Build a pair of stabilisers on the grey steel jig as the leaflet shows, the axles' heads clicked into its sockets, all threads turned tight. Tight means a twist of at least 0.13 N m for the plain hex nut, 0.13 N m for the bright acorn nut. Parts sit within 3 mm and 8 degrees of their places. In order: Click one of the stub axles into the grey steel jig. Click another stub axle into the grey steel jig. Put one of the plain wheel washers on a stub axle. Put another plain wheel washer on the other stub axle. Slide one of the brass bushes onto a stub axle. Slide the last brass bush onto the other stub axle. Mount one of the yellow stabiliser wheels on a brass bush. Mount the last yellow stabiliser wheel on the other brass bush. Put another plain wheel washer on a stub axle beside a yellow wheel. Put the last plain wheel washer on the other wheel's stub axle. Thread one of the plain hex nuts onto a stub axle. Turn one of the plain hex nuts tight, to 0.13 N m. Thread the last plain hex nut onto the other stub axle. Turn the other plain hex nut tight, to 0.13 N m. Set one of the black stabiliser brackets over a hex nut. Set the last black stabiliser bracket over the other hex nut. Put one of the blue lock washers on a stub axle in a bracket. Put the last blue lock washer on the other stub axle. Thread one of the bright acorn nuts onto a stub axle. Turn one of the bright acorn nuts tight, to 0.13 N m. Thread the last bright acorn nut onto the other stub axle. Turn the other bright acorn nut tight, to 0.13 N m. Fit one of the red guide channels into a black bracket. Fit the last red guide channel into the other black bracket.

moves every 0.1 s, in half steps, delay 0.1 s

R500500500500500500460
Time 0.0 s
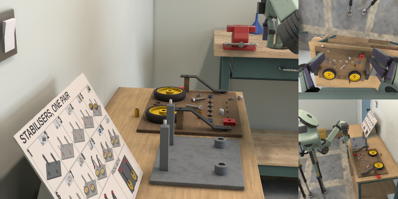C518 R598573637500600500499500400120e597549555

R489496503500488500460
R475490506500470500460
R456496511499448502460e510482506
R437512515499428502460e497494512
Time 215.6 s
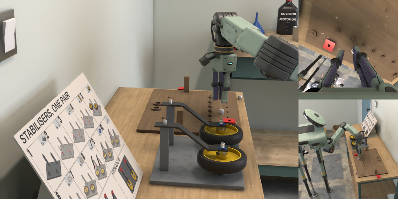C518 R560617630500600499459501591026e579565543

R502520513
hold
hold
hold
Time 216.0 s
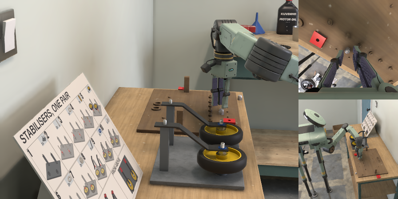C518 R561623635500600500451500587026e575566546

hold
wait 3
R501508498
R505516496500502500500
R504524498
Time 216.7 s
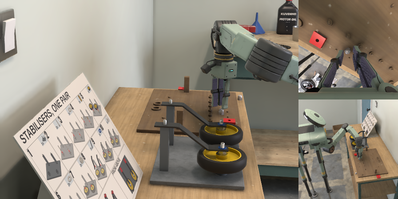C518 R561624635500600500452500588026e576566546

R501528498
R500524500
R500514500500500500481
R500506500
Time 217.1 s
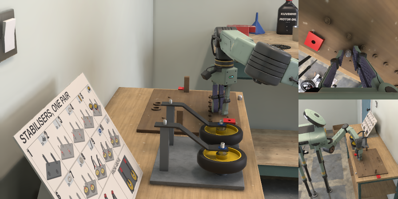C518 R561629634500600500452500588026e575568545

R500502500
hold
hold
hold
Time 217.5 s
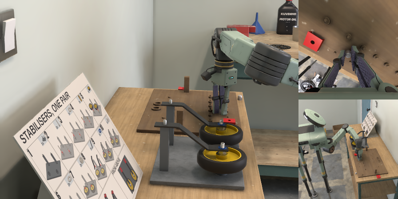C518 R561629634500600500452500588016e575569545

hold
hold
R500498500
R500488500
R500474496500498500500
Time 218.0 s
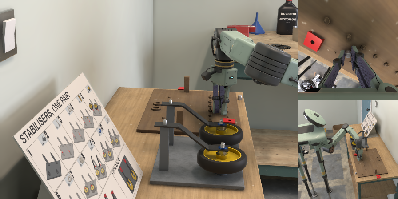C518 R561629634500600500452500588016e575569545

R496456476500488500500
R491442453501474498500
R485440421499456497500
R482448400498444499500e573480430
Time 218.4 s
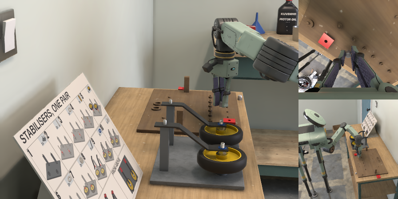C518 R560619627500600501441499581016e580565541

R481456390498440499500e581486428
R482462388498438499500e586486435
R481468385498436499500e588488444
R479470384497436501500e586490452
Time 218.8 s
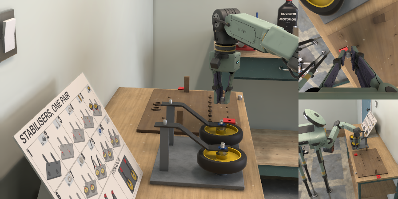C518 R557610604500600501412500547016e598561527

R481474385498436499500
R481476385498436499500
R481478381498434499500
R479480382497434501500e560502478
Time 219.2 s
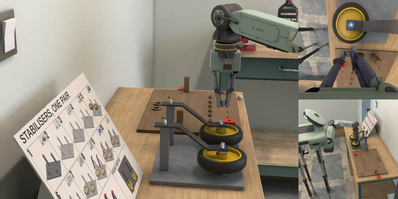C518 R553604579501600501400501501016e616559518

R480482380497434501500e549508481
R480484383500434500500e538512483
R479486384499434502500e532506489
R479488384497436501500e528498496
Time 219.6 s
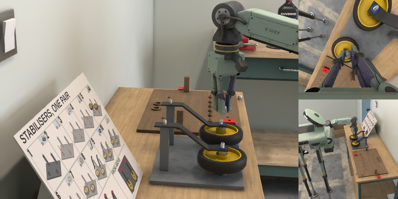C518 R550600553500600501412501453016e627561514

R478492379498434499500e518504494
R479498384498436499500e510508495
R483510401497446501500e505506496
R486516426497458501500
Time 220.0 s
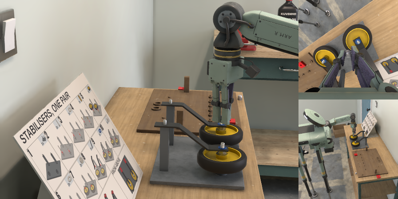C518 R546599529501600501442501418016e632562513

R492516460497478501500
R496512488
R497506501499500502500
R499502502
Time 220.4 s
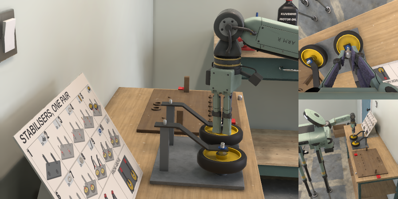C518 R545602521500600500455500411016e632563512

hold
hold
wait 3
R500514500
R500528500
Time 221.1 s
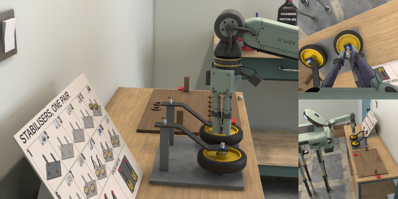C518 R545602521500600500454500411016e633563512

R500532500
R500526500
R502522501
R500520500
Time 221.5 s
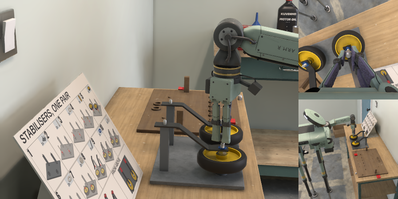C518 R545608521500600500454500411016e633565511

R500514500
R500508500501498498500
hold
hold
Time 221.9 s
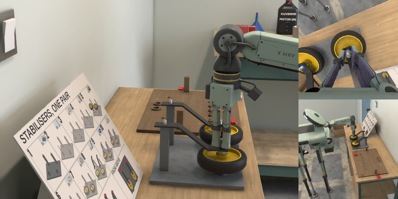C518 R545611521500600500455500411016e633566511

R500504500500548500500
R500504500500594500500
R500504500500614500500
R499504502500616500500e493516496
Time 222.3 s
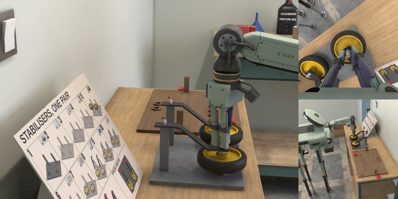C518 R545611521500600500429500429016e633569510

R499504502500616500500e498506499
R499504502500616500500
R500504500500616500500e500498500
R500504500500614500500
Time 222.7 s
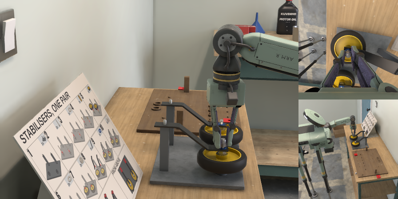C518 R545611521500600500400500506016e632571509

R499504502500614500500e501504498
R499504502500614500500e501492503
R499504502500614500500
R499504502500612500500e498512496
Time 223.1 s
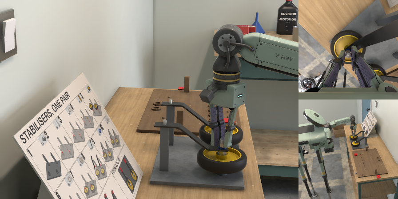C518 R545611521500600500438500578016e632570509

R499504502500612500500e503500499
R499504502502616501500
R499504502500616500500e503502499
R499504502500614500500e502496501
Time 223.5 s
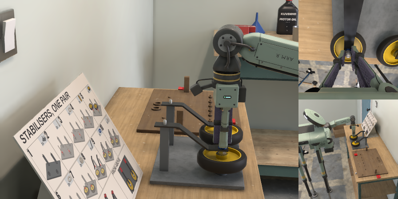C518 R545611521500600500516500599016e632572509

R499504502500616500500
R499504502500616500500e502498501
R499502502500616500500e502496501
R499502502500614500500e501504498
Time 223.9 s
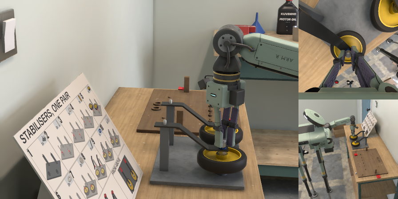C518 R545611521500600500584500554016e632571509

R499502502500614500500e503500499
R499502502500614500500
R499502502500614500500e502498501
R499502502500614500500e503492502
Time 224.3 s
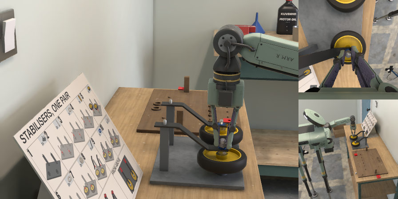C518 R545611521500600500596500474016e632572509

R500502500500614500500
R500502500501612498500
R500502500500614500500
R499502502500608500510e500500500
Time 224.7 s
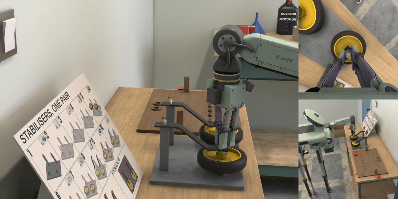C518 R545611521500600500546500411016e632573509

R499502502500568500508e507480504
R500502500500524500500
hold
R500500500500492500500
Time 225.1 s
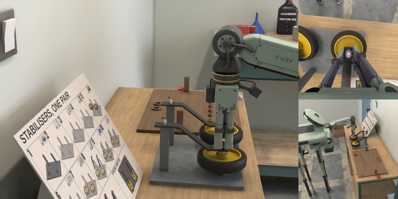C518 R545611521500600500496500400024e632572509

R500498500500456500500
R500496500500414500500
R500496500500392500500
R500500500500392500500
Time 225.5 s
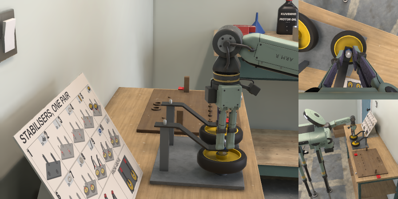C518 R545611521500600500528500404024e633570510

R500500500500390500500e509466512
R500500500502390501500
R500498500502390501500e505490503
R500500500500392500500
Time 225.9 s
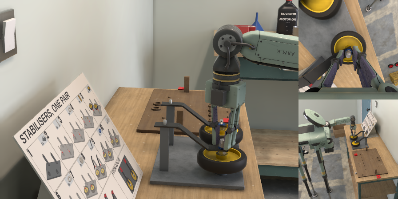C518 R545611521500600500588500453024e634563512

R500502500500390500500e498502499
R500500500500390500500e499506497
R500500500500392500500e500500500
R500500500500392500500e498502499
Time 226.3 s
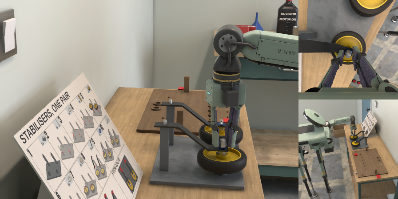C518 R545611521500600500595500531024e634564512

R500500500500390500500
R500500500500390500500e498504499
R500500500500390500500
R500500500500390500500e499506497
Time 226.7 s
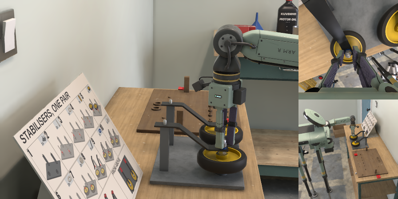C518 R545611521500600500544500590024e634563512

R501500498500392500500e499504497
R500500500500392500500e500500500
R500500500500390500500e498504499
R500500500500392500500
